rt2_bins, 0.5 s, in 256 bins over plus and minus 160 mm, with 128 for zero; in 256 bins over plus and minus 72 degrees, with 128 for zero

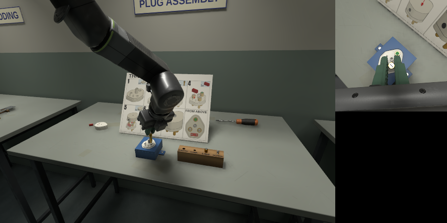R 628 -111 103, 34 46 -82, 81 -59 0, 10. Base. Camera 130 -383 417, 86 34 -39, 36 -93 -3

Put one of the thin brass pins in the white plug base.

0 128 128 119 128 128 128 254 128 128 128
